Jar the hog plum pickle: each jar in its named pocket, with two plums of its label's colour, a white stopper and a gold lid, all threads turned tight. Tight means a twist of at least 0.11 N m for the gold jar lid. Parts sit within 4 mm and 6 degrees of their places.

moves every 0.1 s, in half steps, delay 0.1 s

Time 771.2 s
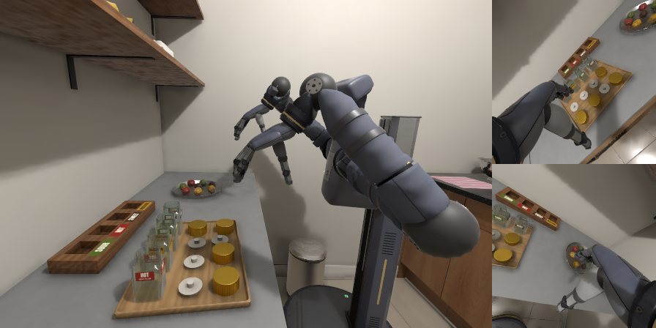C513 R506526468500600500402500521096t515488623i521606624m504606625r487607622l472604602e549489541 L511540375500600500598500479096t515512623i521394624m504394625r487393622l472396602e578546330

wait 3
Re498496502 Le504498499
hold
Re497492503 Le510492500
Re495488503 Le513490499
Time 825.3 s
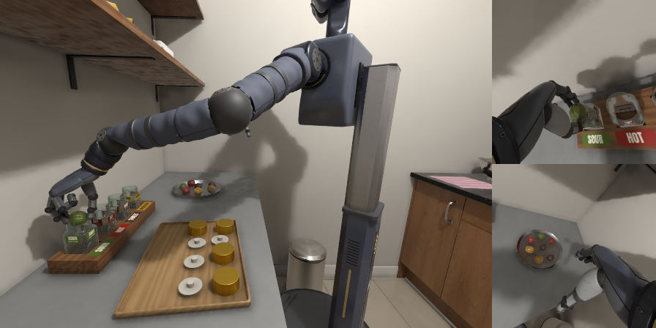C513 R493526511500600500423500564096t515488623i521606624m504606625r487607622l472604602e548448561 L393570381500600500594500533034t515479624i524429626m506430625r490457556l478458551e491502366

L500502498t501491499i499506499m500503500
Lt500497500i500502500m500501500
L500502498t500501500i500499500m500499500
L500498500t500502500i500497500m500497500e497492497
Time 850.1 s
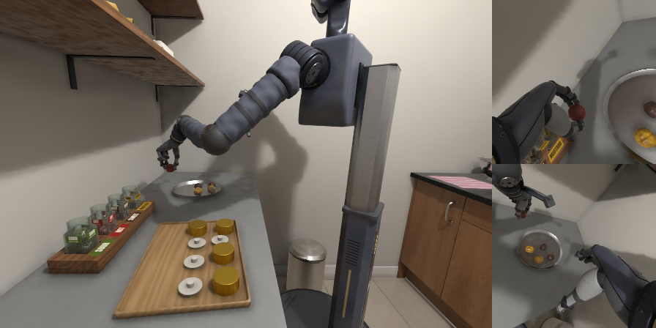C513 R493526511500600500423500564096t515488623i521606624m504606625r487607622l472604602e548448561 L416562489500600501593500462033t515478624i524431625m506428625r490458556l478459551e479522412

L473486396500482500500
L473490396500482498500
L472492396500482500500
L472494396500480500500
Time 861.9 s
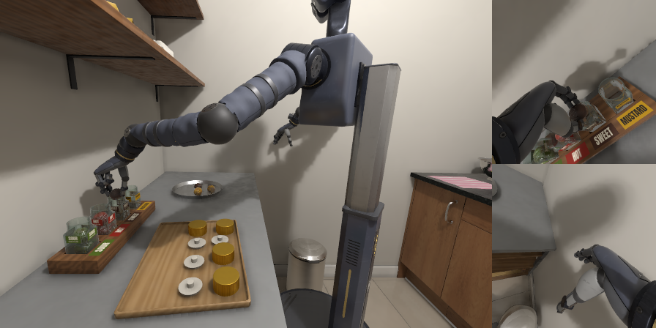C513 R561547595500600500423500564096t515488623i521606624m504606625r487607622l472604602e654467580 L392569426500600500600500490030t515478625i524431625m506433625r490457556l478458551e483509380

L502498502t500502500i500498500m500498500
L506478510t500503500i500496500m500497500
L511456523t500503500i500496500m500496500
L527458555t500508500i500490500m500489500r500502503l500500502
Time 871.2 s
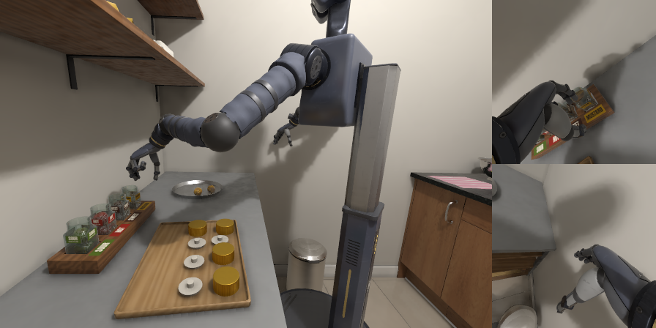C513 R560547595500600500423500564096t515488623i521606624m504606625r487607622l472604602e654467580 L412562452500600500600500501054t515488624i524419625m506419625r490461564l479462558e485517386

L564512583500490500500t500499500l500499501
L564512583500490500500r500499501
L562514583500490500500r500499501l500499501e506536565
L562518583500490498500e507534569
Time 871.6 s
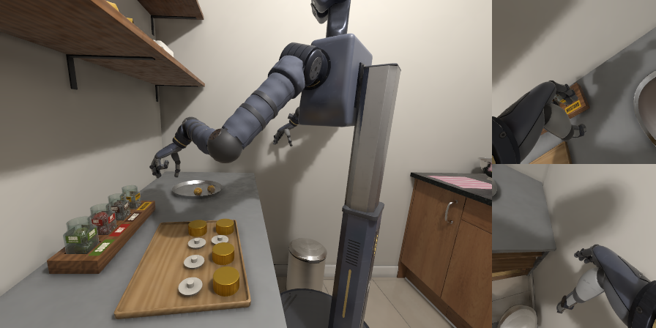C513 R560547595500600500423500564096t515488623i521606624m504606625r487607622l472604602e654467580 L425565470499600500600501509053t515487624i524419625m506419625r490460566l479461559e487526399

L562518583500490498500e513534572
L562520581500490500500e518532576
L562522581500490500500e520528578
L562526581500490500500e524526579
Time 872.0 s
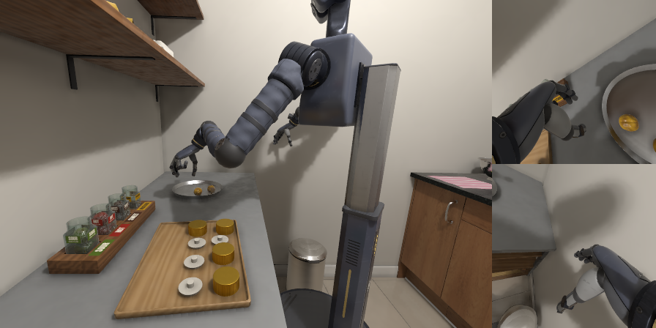C513 R560547595500600500423500564096t515488623i521606624m504606625r487607622l472604602e654467580 L439569488500600500599500516053t515487624i524419625m506419625r490460566l479461559e490533415

L562528581500490500500e526522579
L559532578500490500500
L556536573500490500500
L550540564
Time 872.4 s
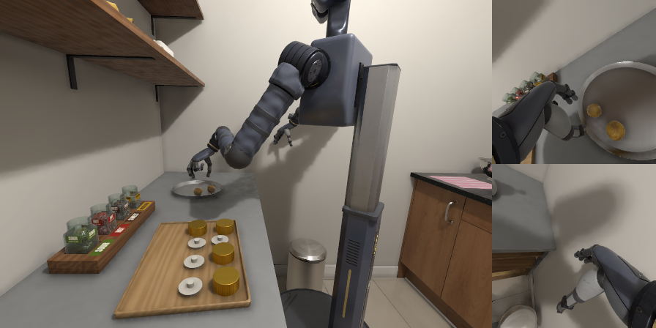C513 R560547595500600500423500564096t515488623i521606624m504606625r487607622l472604602e654467580 L452576505500600500597500524053t515487624i524419625m506419625r490460566l479461559e497537432

L541540554
L529540537
L516536520
L507524508
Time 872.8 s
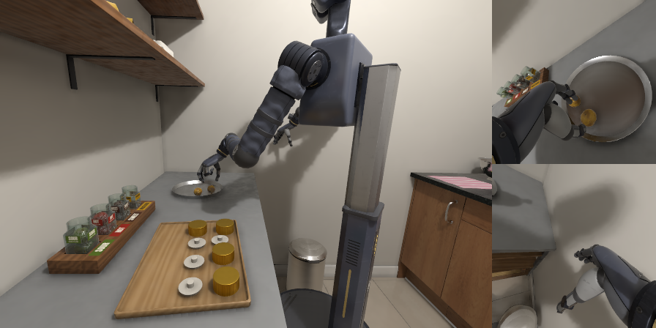C513 R561547595500600500423500564096t515488623i521606624m504606625r487607622l472604602e654467580 L458585513500600500597500524053t515487624i524419625m506419625r490460566l479461559e502538440

hold
hold
hold
L500506500
L498512500
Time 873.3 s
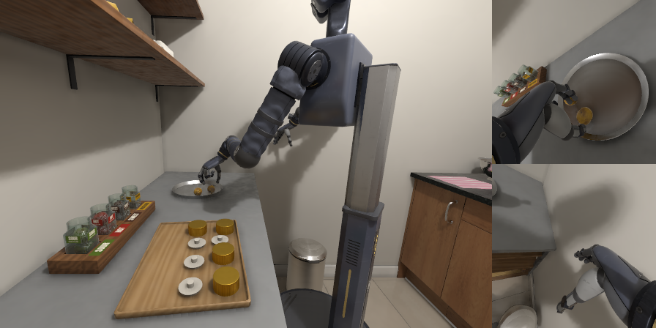C513 R560547595500600500423500564096t515488623i521606624m504606625r487607622l472604602e654467580 L458586513500600500597500524053t515487624i524419625m506419625r490460566l479461559e502538440

L498510500
hold
hold
hold
L500520500t500495500i500505500m500505500
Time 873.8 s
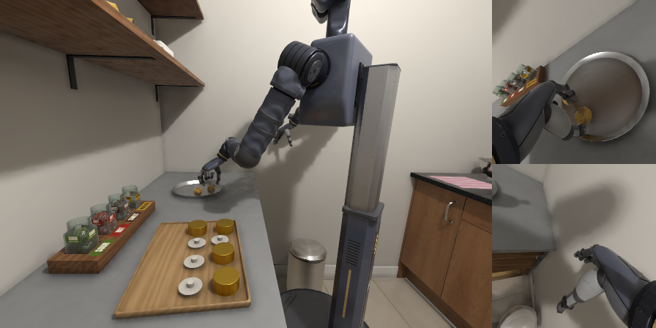C513 R560547595500600500423500564096t515488623i521606624m504606625r487607622l472604602e654467580 L458588513500600500597500524053t515487624i524419625m506419625r490460566l479461559e502539441

L500538502500498498500
L502534500t500495500i500505500m500505500
L500520500500500500500t500496500i500505500m500505500e498498502
Lt500496500i500505500m500505500
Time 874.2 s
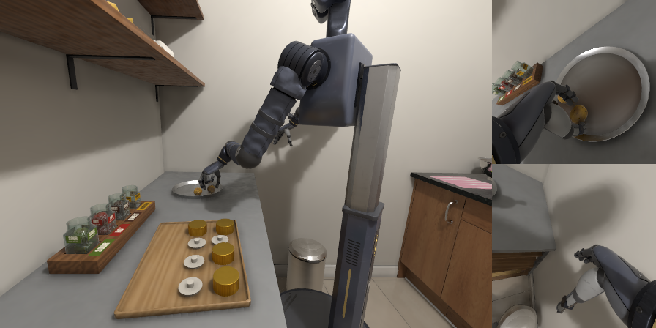C513 R560547595500600500423500564096t515488623i521606624m504606625r487607622l472604602e654467580 L458594514501600500597499525043t515482624i524424625m506424625r490460566l479461559e503539442

L498502500t500496500i500505500m500505500
L500500500t500496500i500505500m500505500
Lt500501500i500501500m500505500
Lt500498500i499501500m500501500
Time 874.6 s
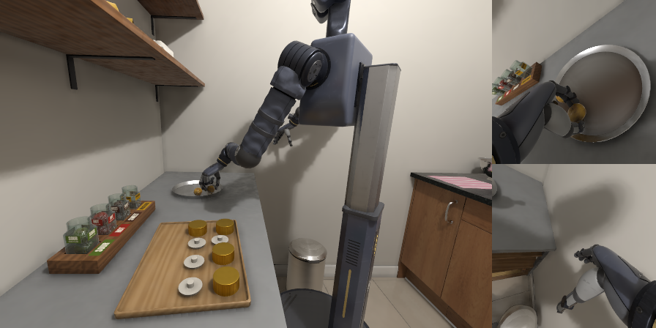C513 R560547595500600500423500564096t515488623i521606624m504606625r487607622l472604602e654467580 L458594514500600500597500525035t515480625i524429626m506430625r490460566l479461559e503539442

Lt500493499i499503499m500502499r500500499l500500499
Lt501486497i499506498m500503498r500500497l501500497
Lt501486497m500505498
L500496500t501486497i499507499m500506498r500500497
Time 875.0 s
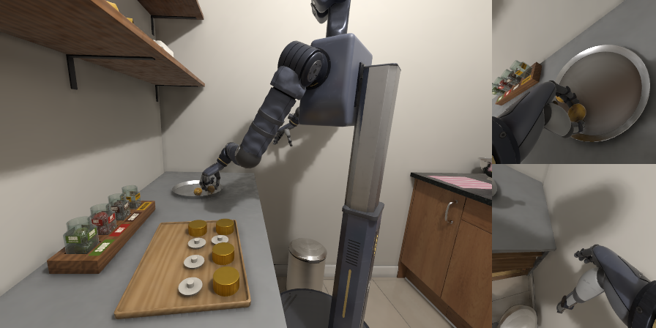C513 R560547595500600500423500564096t515488623i521606624m504606625r487607622l472604602e654467580 L458594514500600500597500525033t515478624i524430625m506430625r490460564l479461558e503539442

L500476500t501488498r500500497l501500497
L495452495
L480434479r500500497
L461428463r500500497l500500498
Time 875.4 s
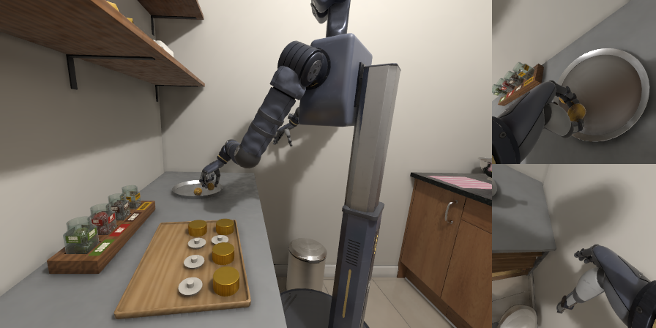C513 R560547595500600500423500564096t515488623i521606624m504606625r487607622l472604602e654467580 L458588513500600500597500525032t515477624i523430625m506431625r490460561l480461554e501538439

L444436445
L432448434e459484446
L427458429r499499498l500499499e457480442
L427462429e463478445
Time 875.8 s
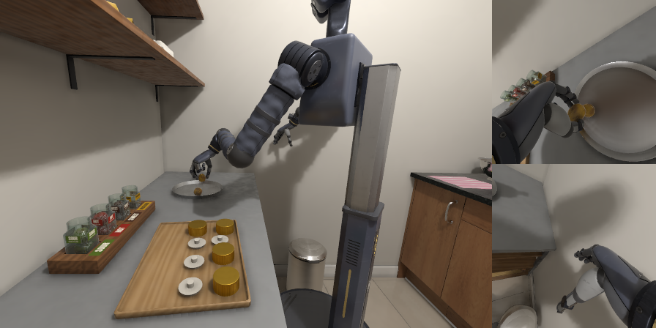C513 R560547595500600500423500564096t515488623i521606624m504606625r487607622l472604602e654467580 L445575501500600500597500525031t515477624i523430625m506431625r491460559l479461553e493535428

L427466429e469478446
L426470427e471478447
L424474426r500499499l500499499e473476447
L424476426e476474450
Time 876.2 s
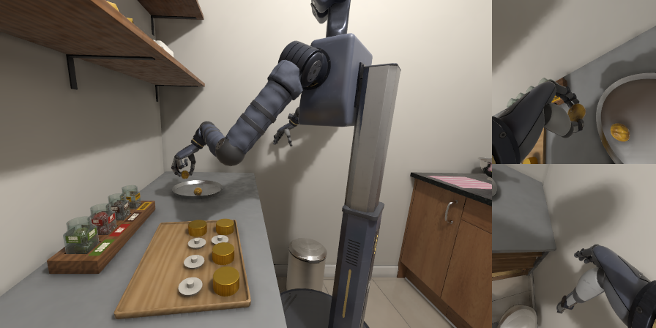C513 R561547595500600500423500564096t515488623i521606624m504606625r487607622l472604602e654468580 L429568485500600500597500525031t515477624i523430625m506431625r490459557l479460552e486530417

L424478424e478472452
L424482424e479472457
L424484424r500498499l500499500e480472461
L424486424e483472466
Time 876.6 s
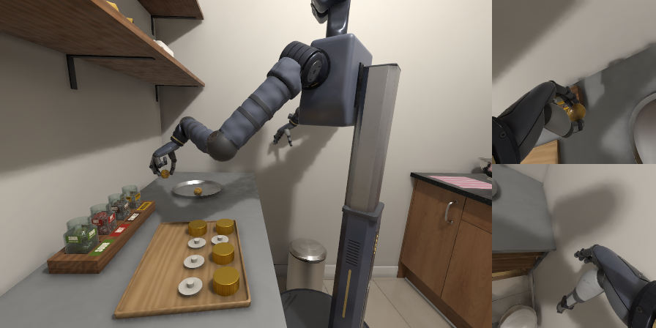C513 R560547595500600500423500564096t515488623i521606624m504606625r487607622l472604602e654467580 L413564469501600500597499525031t515477624i523430625m506431625r490458557l478459551e482524407

L424492424500500502500e484472470
L426500427e485474476
L434510437
L447522450
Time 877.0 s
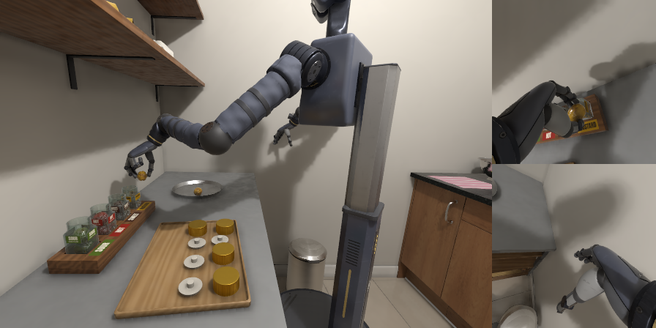C513 R560547595500600500423500564096t515488623i521606624m504606625r487607622l472604602e654467580 L396563453500600500597500525031t515477624i523430625m506431625r490457556l478458551e478518403

L471534471
L492538490
L502524500
L502508500
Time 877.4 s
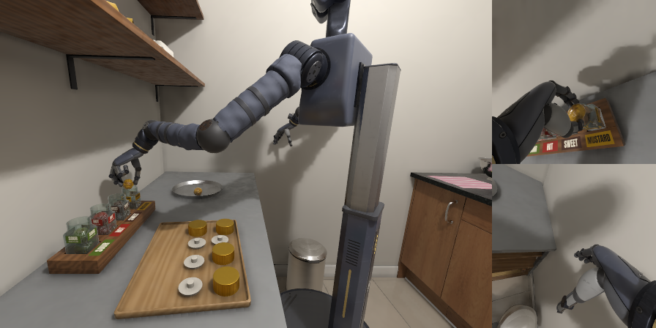C513 R560547595500600500423500564096t515488623i521606624m504606625r487607622l472604602e654467580 L391570448500600500597500525031t515477624i523430625m506431625r490457556l478458551e478519403

hold
L500502500
Lt500491498i500505499m500504499
L502502502t500497500i500502500m500501500
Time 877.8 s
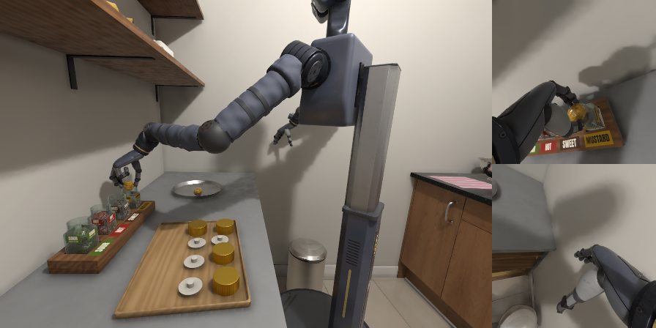C513 R561547595500600500423500564096t515488623i521606624m504606625r487607622l472604602e654467580 L391569448500600500597500525031t515477624i523430625m506431625r490457556l478458551e479519403

L503502503t500501500i500499500m500499500
L503502503t500502500i500498500m500498500
L502498502t500503500i500497500m500497500
L505476505t500504500i500495500m500496500
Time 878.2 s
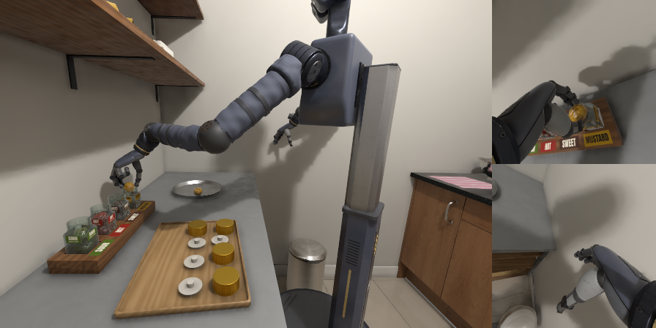C513 R560547595500600500423500564096t515488623i521606624m504606625r487607622l472604602e654467580 L391569448500600500597500525035t515479624i524428626m506429625r490457556l478458551e479519403

L513456515t500508500i500491500m500490500r500502503l501502502
L537462539m500492500r500501503l500501502
L558482562r500502507l501502506
L570502573r500501504l500501503e512522521
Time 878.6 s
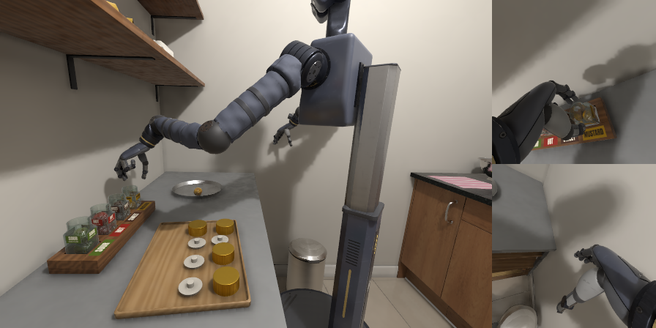C513 R560547595500600500423500564096t515488623i521606624m504606625r487607622l472604602e654467580 L399563456500600500597500525051t515486624i524420626m506420625r490458559l478460554e479520404

L573512577r500500502l501502504e512524527
L571518577r500500502l501501503
L570522575
L570526573l500500502
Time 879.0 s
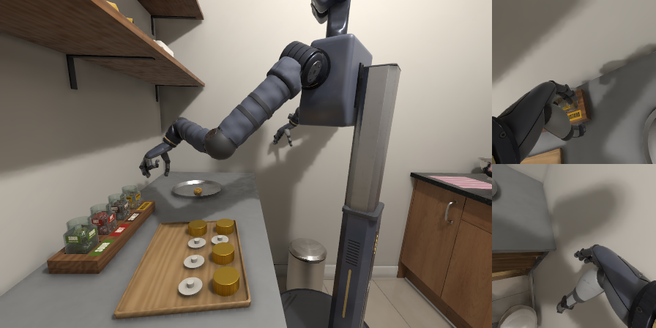C513 R560547595500600500423500564096t515488623i521606624m504606625r487607622l472604602e654467580 L414566473500600500597500525052t515487624i524420626m506420625r490459563l479461558e483526411

L570526573r500500502
L568528574
L568532574e522520550
L567538570r500501501
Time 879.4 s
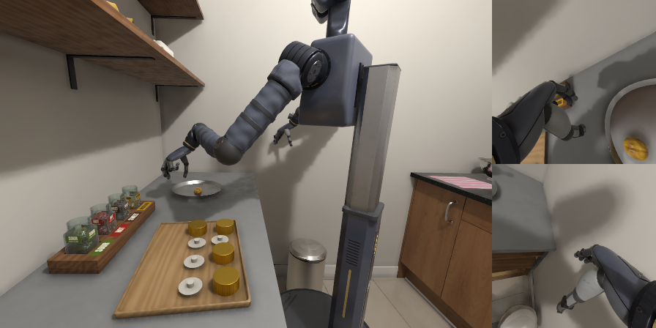C513 R560547595500600500423500564096t515488623i521606624m504606625r487607622l472604602e654467580 L429573488500600500597500525053t515487624i524420626m506420625r490459565l479461559e488532421

L563540567
L555540557
L545538547
L532538533
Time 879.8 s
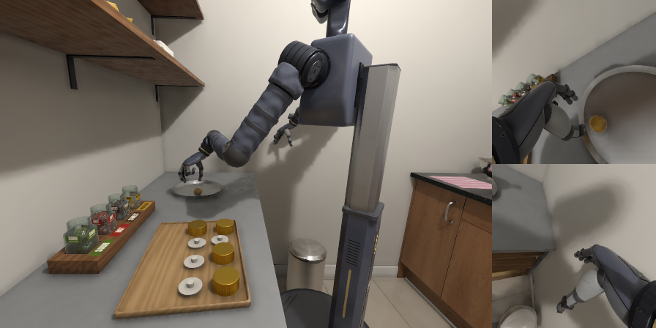C513 R561547595500600500423500564096t515488623i521606624m504606625r487607622l472604602e654467580 L441581501500600500597500525053t515487624i524420626m506420625r490460566l479461559e494536431

L520534521
L508520508
hold
hold
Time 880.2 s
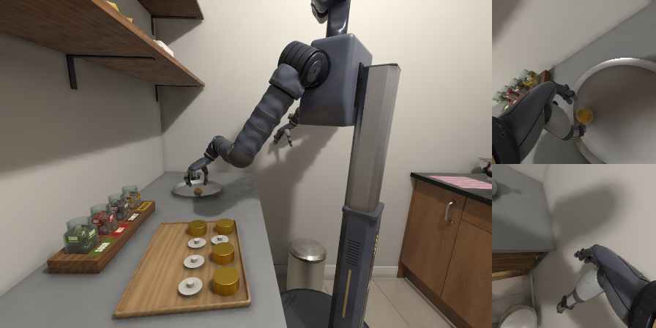C513 R560547595500600500423500564096t515488623i521606624m504606625r487607622l472604602e654467580 L444586504500600500597500525053t515487624i524420626m506420625r490460566l479461559e497537434

hold
hold
L498508500
L498512502
L500510502
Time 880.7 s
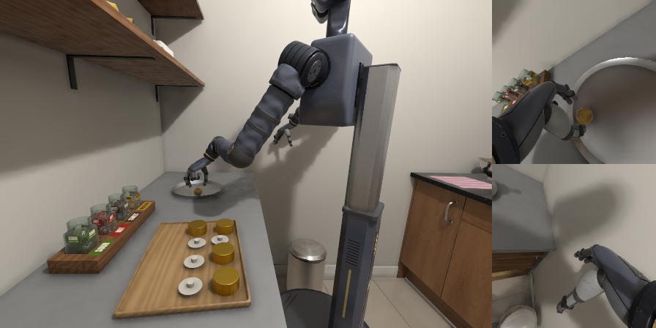C513 R560547595500600500423500564096t515488623i521606624m504606625r487607622l472604602e654467580 L444587504500600500597500525053t515487624i524420626m506420625r490460566l479461559e497537434

hold
hold
hold
L500518500t500495500i500505500m500505500
L502536500
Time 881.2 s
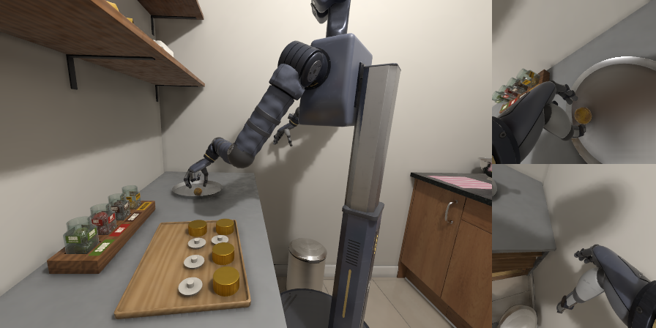C513 R560547595500600500423500564096t515488623i521606624m504606625r487607622l472604602e654467580 L444588504500600500597500525052t515487624i524420626m506420625r490460566l479461559e497537434

L502534500t500495500i500505500m500505500
L500522500t500496500i500506500m500505500
Lt500496500i500506500m500505500
Lt500496500i500506500m500505500
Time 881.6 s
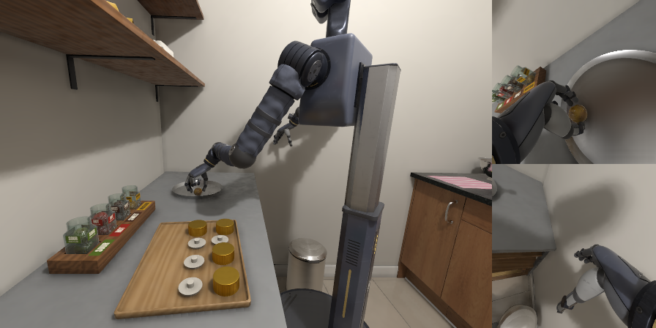C513 R560547595500600500423500564096t515488623i521606624m504606625r487607622l472604602e654467580 L444594504500600500597500525040t515481624i524427626m506426625r490460566l479461559e498537435

L500500500t500496500i500506500m500505500
Lt500501500i500506500m500499500
Lt500496499i500502499m500501499
Lt501490498i499503498m500503498r500500498l500499498
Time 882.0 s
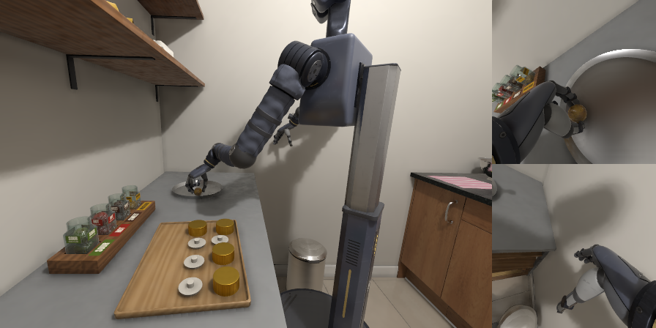C513 R560547595500600500423500564096t515488623i521606624m504606625r487607622l472604602e654467580 L444594504500600500597500525036t515481625i524432626m506429625r490460566l479461559e498537435

Lt501488498m500504499r500500497l501499497
Lt501492499i499503499
L500496498t501492499i500504500r500500497l501499498
L498478498m500504499r500500497l500500498e490496492
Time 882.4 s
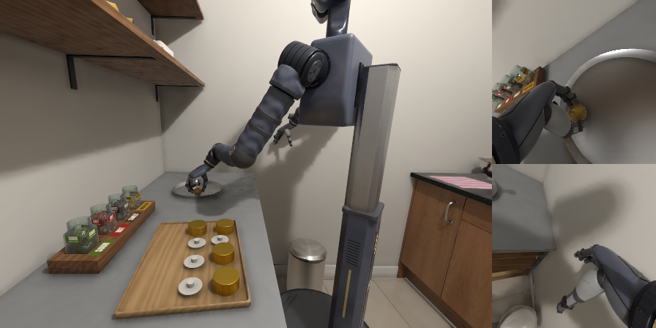C513 R560547595500600500423500564096t515488623i521606624m504606625r487607622l472604602e654467580 L444594504500600500597500525033t515479624i523431625m506429625r490460563l479460556e498537435

L493454494t500492499i500506499m500505499l500500498e483492486
L481434482t500491499m500506499r500500497l500500498e478488479
L467426464e472486467
L454430449t500489498i499505499r500499497l500499498e468482458
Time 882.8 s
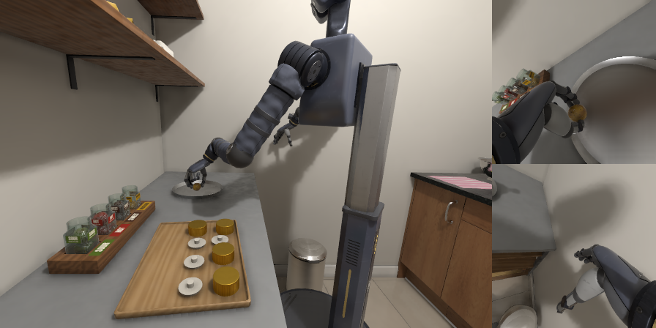C513 R560547595500600500423500564096t515488623i521606624m504606625r487607622l472604602e654467580 L441584501500600500597500525032t515479624i524432625m506430625r490460560l479460554e494535430

L443438441l500499498e467480454
L438448435e469478452
L435456431i499505499m500506498r499499498l500499499e472476451
L434462428l500499499e474474451
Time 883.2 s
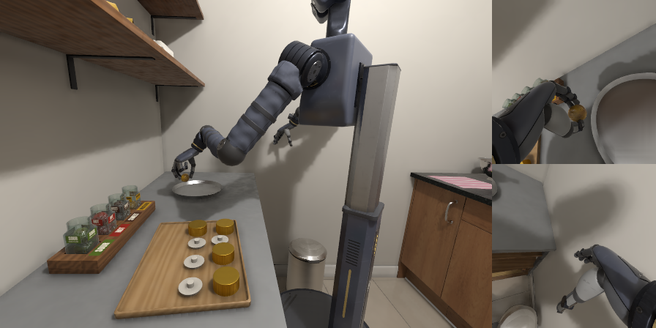C513 R560547595500600500423500564096t515488623i521606624m504606625r487607622l472604602e654467580 L429571488500600500597500525032t515478624i524432625m506430625r490459557l478459552e487531420

L432468428t500489498e476474452
L432472426r500498499e477474454
L430476425t500488498i499506499e479474457
L430480425e480472461
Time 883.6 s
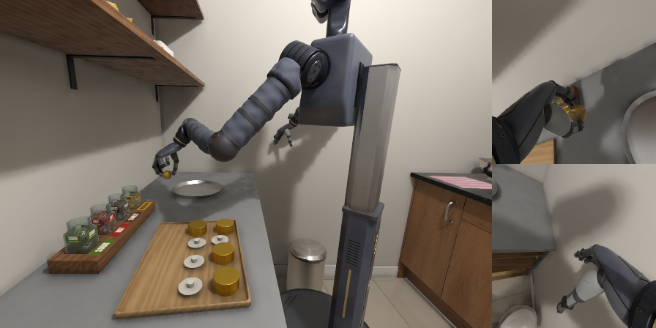C513 R560547595500600500423500564096t515488623i521606624m504606625r487607622l472604602e654467580 L414564473500600500597500525031t515478624i524433625m506430625r490458556l478458551e482525410

L428486425
L430492425m500507498
L434498428
L442512438t501487497
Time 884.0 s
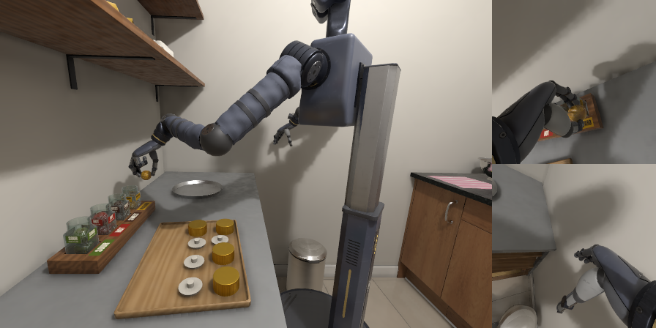C513 R560547595500600500423500564096t515488623i521606624m504606625r487607622l472604602e654467580 L399562457500600500597500525031t515478625i524433626m506431625r490457556l478458551e479519403

L455526451
L477536475
L493536492
L502524500
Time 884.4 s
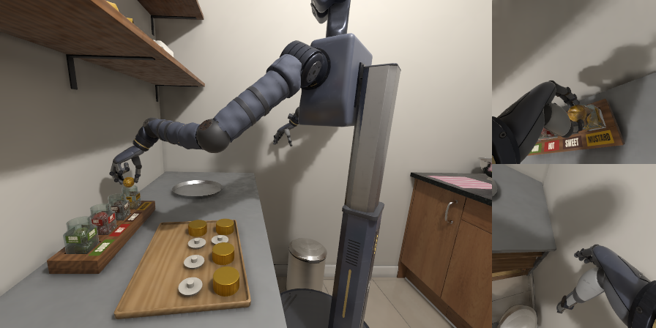C513 R560547595500600500423500564096t515488623i521606624m504606625r487607622l472604602e654467580 L391568448500600500597500525031t515478624i524433626m506431625r490457556l478458551e478519403

L502508500
hold
hold
L502504502t501491498i499504499m500505498
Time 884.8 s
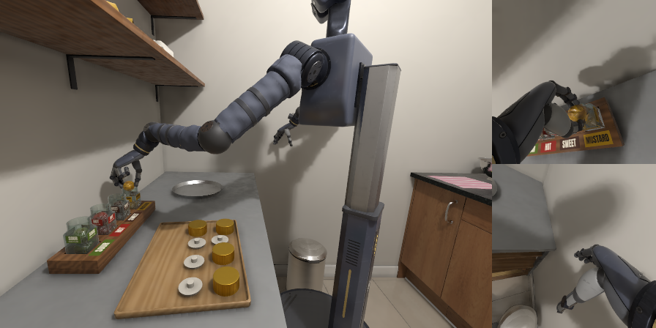C513 R561547595500600500423500564096t515488623i521606624m504606625r487607622l472604602e654467580 L391569448500600500597500525031t515478624i524433626m506431625r490457556l478458551e479519403

Lt500497500i500501500m500502500
Lt500501500i500499500m500499500
L502500500t500502500i500498500m500498500
L508480493t500503500i500496500m500496500
L514458483500498500500t500504500i500495500m500495500
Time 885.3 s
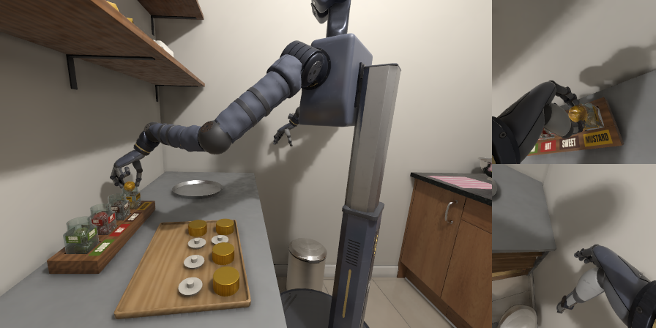C513 R560547595500600500423500564096t515488623i521606624m504606625r487607622l472604602e654467580 L392568448500600500597500525035t515480624i524431626m506428625r490457556l478458551e479519402

L534460456500488500500t500508500i500489500m500491500r500502504l501502502e512488445
L558478433500478498500t500506500l500501503e526490426
L566490420500474498500r500502507l501502506
L569498419500472500500t500501500r500500504l500501505
